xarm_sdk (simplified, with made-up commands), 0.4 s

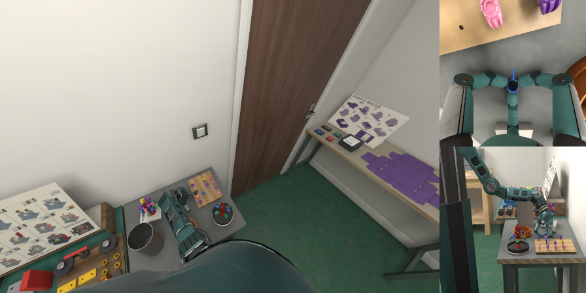R 360 349 -2, 0 0 -100, -100 -9 0, 22, tips 0 -19 136, 17 10 136, -17 10 136. Base. Head 20 47. Camera 105 27 880, 64 23 -73, 34 -94 0
arm.set_servo_cartesian([360.2, 348.9, -2.3, -179.8, -0.1, -84.8])
arm.set_gripper_position(128)
arm.move_thumb(0.0, -19.2, 136.2)
arm.move_index(17.2, 9.9, 136.1)
arm.move_middle(-16.7, 9.6, 136.1)
base.move(0.0, 0.0, 0.0)
head.move(19.9, 46.9)

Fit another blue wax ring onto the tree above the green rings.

arm.set_servo_cartesian([360.3, 348.9, -2.9, -179.8, -0.1, -84.8])
arm.set_gripper_position(31)
arm.move_thumb(0.0, -17.3, 134.6)
arm.move_index(12.2, 7.4, 133.6)
arm.move_middle(-12.1, 7.0, 133.7)
base.move(0.2, 0.0, 0.0)
head.move(20.1, 47.0)
